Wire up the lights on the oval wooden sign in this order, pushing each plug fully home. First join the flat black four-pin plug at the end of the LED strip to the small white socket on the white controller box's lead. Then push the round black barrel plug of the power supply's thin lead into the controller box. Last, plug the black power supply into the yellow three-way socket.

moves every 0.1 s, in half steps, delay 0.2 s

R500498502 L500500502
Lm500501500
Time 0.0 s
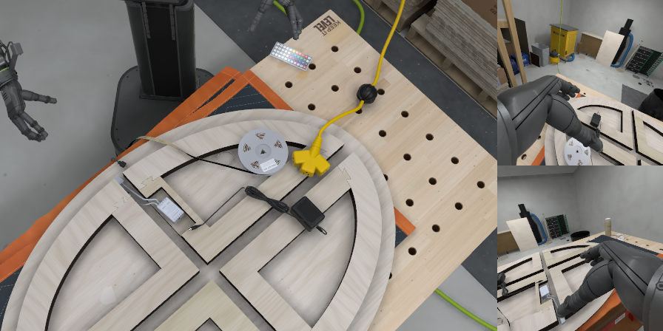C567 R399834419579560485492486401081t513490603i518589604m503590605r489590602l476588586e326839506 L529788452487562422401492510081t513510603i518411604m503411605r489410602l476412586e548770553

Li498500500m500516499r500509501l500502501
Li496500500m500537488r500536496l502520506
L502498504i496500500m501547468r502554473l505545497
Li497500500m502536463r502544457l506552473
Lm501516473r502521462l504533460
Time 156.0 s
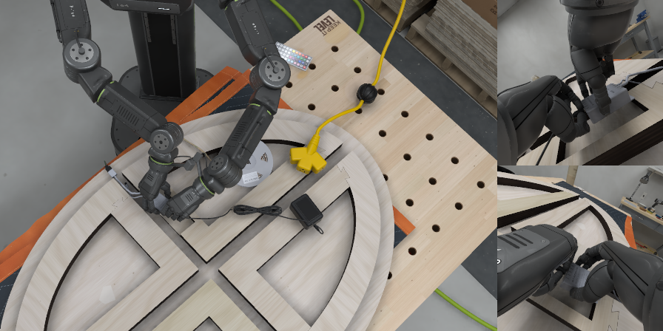C567 R464895387524594477432499427034t506517604i520562605m504564605r491536547l482535542e412844465 L467897382455588484565544562001t513473590i516457591m506462552r492464546l482465543e533861469

hold
hold
L490500508
Rt513532489i499483496m501482493 L494498504
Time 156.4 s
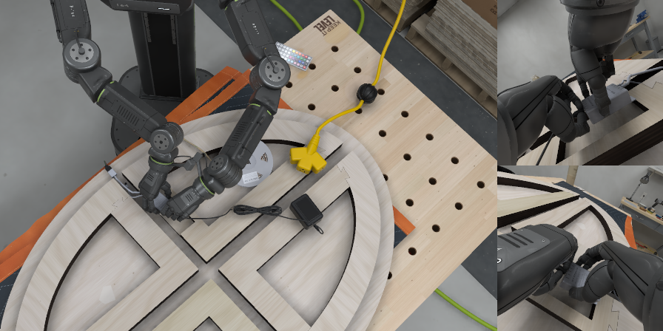C567 R464895387524594477432499427034t508516604i519562605m503563605r491536547l482535542e412844465 L467897382455588484565544562001t513473590i516457591m506462552r492464546l482465543e533861469

L500498500
L504498498
L502498498
L500498502
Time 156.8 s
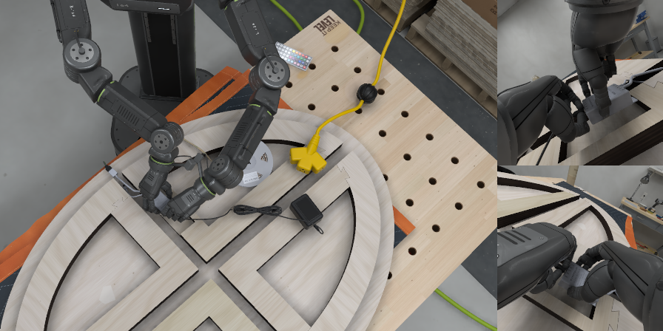C567 R464895387524594477432499427034t512516605i519562605m504562605r491536547l482535542e412844465 L468896381455588485565544562001t512473590i516457591m506462552r492464546l482465543e533861469

hold
Rt505533488m500485494
hold
hold
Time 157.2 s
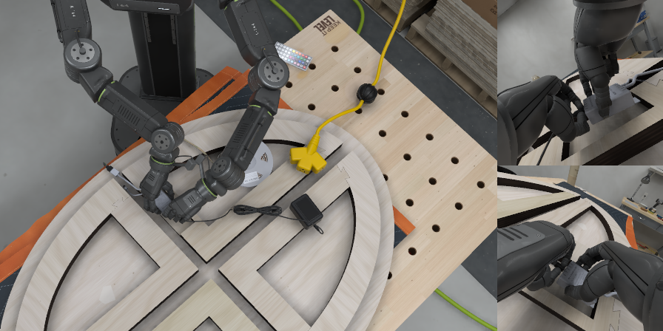C567 R464895387524594477432499426034t515515605i520562605m504561605r491536547l482535542e413844465 L469896380455588485565544562000t513473590i516457592m506462552r492464546l482465543e532861469

L496498504
Rt504533489 L498498502
L498498500t506488495i503512491
L500498500
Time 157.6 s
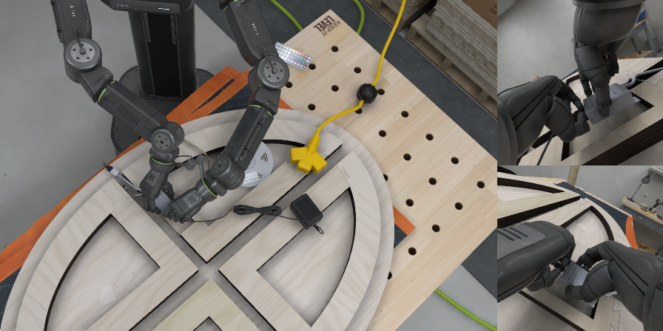C567 R464895387524594477432499426034t514515605i520562605m504561605r491536547l482535542e413844465 L469896380455588485565544562000t513473590i516457592m506462552r492464546l482465543e532861469

hold
hold
Rt503533489m501485495
hold
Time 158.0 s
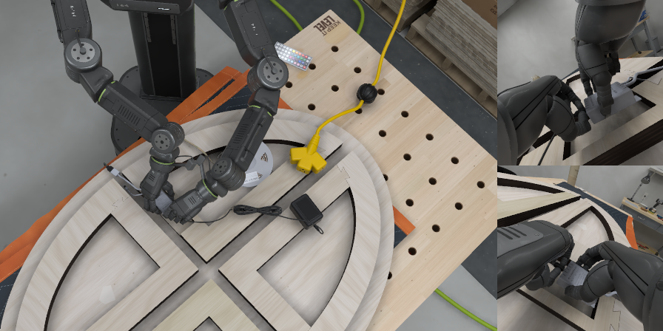C567 R465895387524594477432499426034t514515605i520562605m504561605r491536547l482535542e413844465 L469896380455588485565544562001t515473590i516457592m506462552r492464546l482465543e532861468

hold
L502496500
L506496494
Rt502533488 L510496490t503491496i502511491
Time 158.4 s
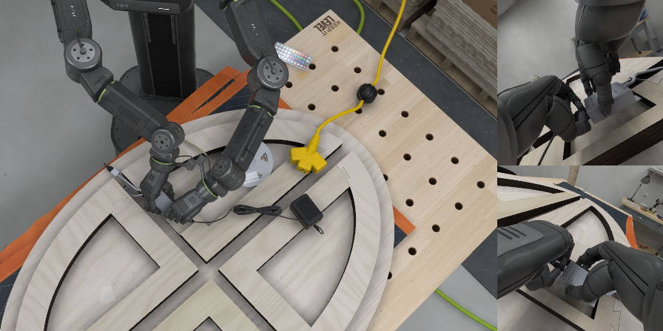C567 R465895387524594477432499426034t514515605i520562605m505561605r491536547l482535542e413844465 L469896380455588485565544562001t515473590i516457591m506462552r492464546l482465543e532861468

L515496489t502495498i502507494
L521494483t501496499i502506495
L529492475500498498500
L537494472502496498500i501506496
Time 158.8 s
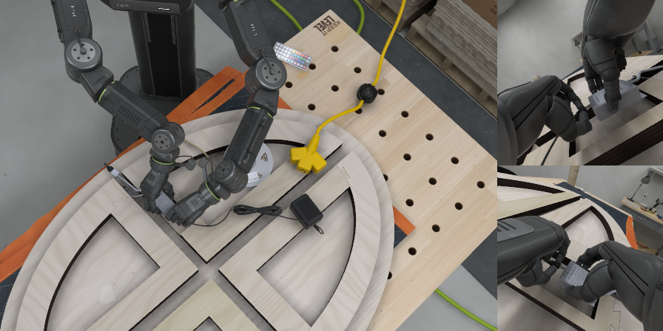C567 R465895387524594477432499426034t513515605i520562605m505562605r491536547l482535542e413844465 L471896378455588485565544562001t516474590i516457591m506462552r492464546l482465543e530861468

L541496474504494496500t501493497i502507495
L539500482512486493500t501492497i502508495
L533502489521478489500t501490496i502509494
L530506495527472487500t501489495i502510492
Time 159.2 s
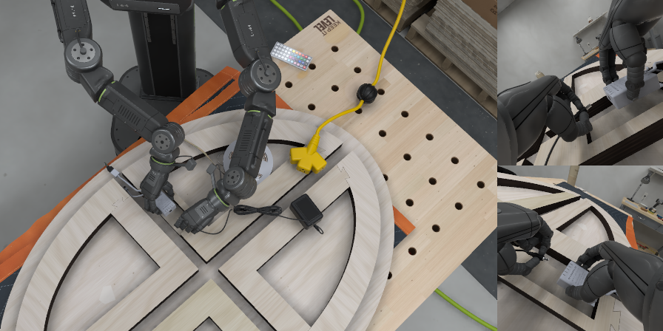C567 R465895387524594477432499426034t513516605i520563605m505562605r491536547l482535542e413844465 L478896373456589486564542564002t516474591i516457591m506462552r492464546l482465543e526860465

L532508495529472485500t501494498i502507495e492466492
L536510496529470485500t501495499i501506496e489466487
L536510496529470485500
L536510496529470485500t501493497i502508494
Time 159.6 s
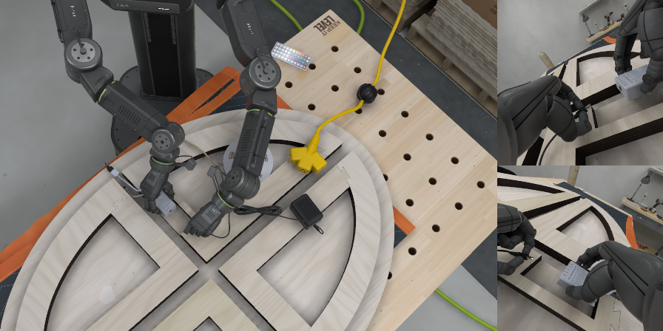C567 R465895387524594477432499426034t513516605i520563605m505562605r491536547l482535542e413844465 L484898371464593494556527578001t516474590i516457591m506462552r492464546l482465543e526856464

L536510498529472485500t501491496i502509494
L534510500525474487500t501489496i502510493
Rt502532489 L528506499521478489500t501489495i502511492
L516504503514484493500t502487494i503512490
